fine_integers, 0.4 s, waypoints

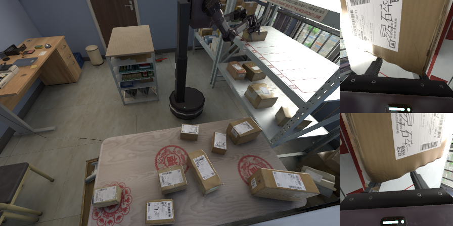R 693 -23 1053, 57 -3 -82, 82 -3 57, 67. L 702 146 1051, 57 -2 -82, -82 3 -57, 67. Base. Camera -451 -1508 1681, 8 66 -75, 99 -15 -2
69290,-2298,105301,19038,18351,5623,6693,70159,14580,105131,-18426,19208,-5955,6681,0,0,0

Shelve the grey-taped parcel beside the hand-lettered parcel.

62657,-6554,105814,19018,18312,5612,6693,59638,16900,106361,-18414,19153,-5940,6681,-15,0,-1
